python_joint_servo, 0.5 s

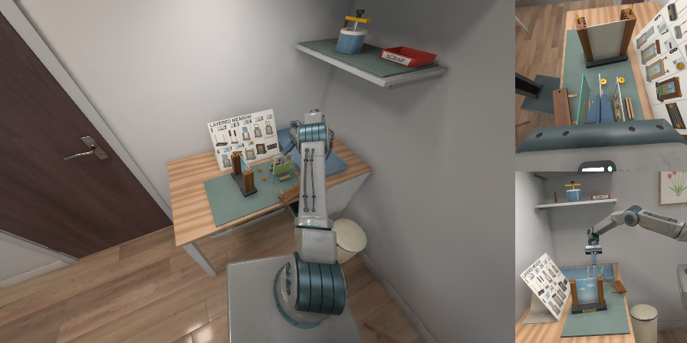R joints 13 65 -18 52 46 94 41, 670 -105 193, -16 62 -77, 97 25 0, 1. Torso joints 601. Camera 2 139 811, 66 -9 -74, -14 -99 0
arm.servo_j([0.231, 1.136, -0.312, 0.907, 0.800, 1.646, 0.723])
arm.gripper.move(0.001)
torso.move(0.601)

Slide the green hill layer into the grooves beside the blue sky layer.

arm.servo_j([0.176, 0.870, -0.351, 1.146, 0.890, 1.535, 0.959])
arm.gripper.move(0.000)
